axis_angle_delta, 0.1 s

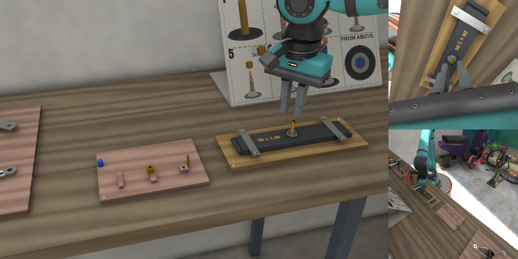R 563 195 93, 1 -4 -100, 96 27 0, 17. Camera 151 756 504, 65 -50 -57, -61 -79 -1

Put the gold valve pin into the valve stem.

position: 0.6 2.0 0.5; rotation: -0.32 -0.10 0.94 12.2; gripper: 1.7
